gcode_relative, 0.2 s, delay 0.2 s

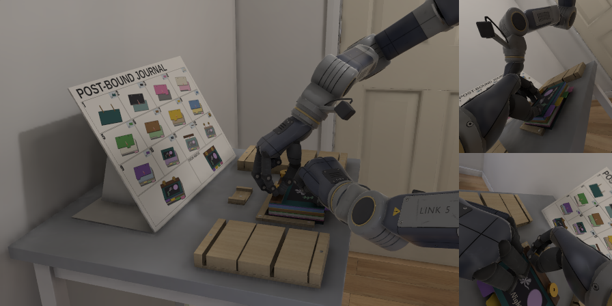R 440 44 54, 0 1 -100, 85 53 1, 0, tips 26 46 119, 23 55 124, 5 61 125, -10 43 56, -22 42 51. L 367 49 55, 39 -60 -70, -39 58 -72, 11, tips 15 -35 124, 23 -61 125, 6 -60 125, -10 -40 66, -21 -39 60. Base. Camera 281 812 414, 30 -89 -34, -95 -31 -3

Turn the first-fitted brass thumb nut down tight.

T1 G91 G1 X-0.3 Y-0.2 Z0.2 A0.0 B0.0 C0.0 S34.6
T1 M100 (thumb) -4.0 -24.1 4.1
T1 M100 (index) 1.9 18.6 2.1
T1 M100 (middle) 0.1 18.6 3.2
T1 M100 (ring) 0.1 -0.6 4.5
T1 M100 (little) 0.5 -3.0 7.1
T2 G91 G1 X0.0 Y0.0 Z0.0 A0.0 B0.0 C0.0 S35.2
